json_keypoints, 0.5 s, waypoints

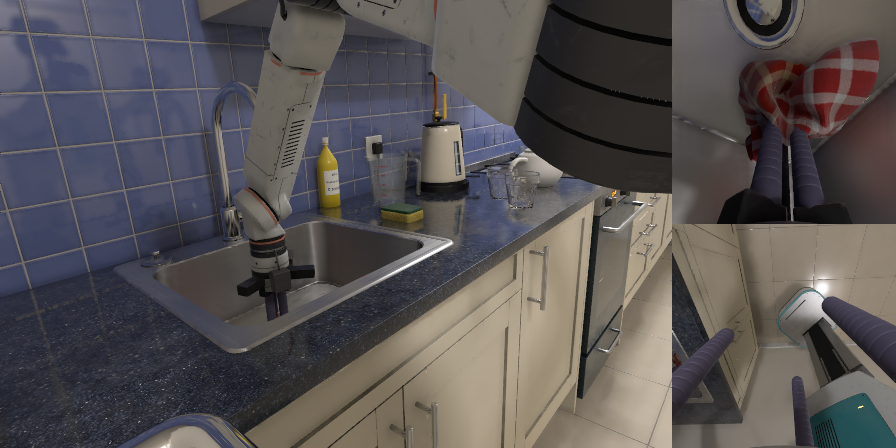R 410 -92 1149, 0 0 -100, 0 -100 0, 116. L 568 537 805, 0 0 -100, 1 -100 0, 11. Camera -129 387 1197, 96 3 -27, 1 -100 -8
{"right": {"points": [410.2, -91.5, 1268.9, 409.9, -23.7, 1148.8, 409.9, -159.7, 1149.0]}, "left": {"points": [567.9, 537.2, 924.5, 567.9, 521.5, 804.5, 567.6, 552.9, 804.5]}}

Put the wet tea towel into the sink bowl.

{"right": {"points": [410.1, -91.6, 1269.0, 409.7, -23.7, 1149.0, 409.7, -159.7, 1149.0]}, "left": {"points": [567.6, 537.6, 924.9, 567.7, 504.4, 804.9, 567.1, 570.9, 804.9]}}
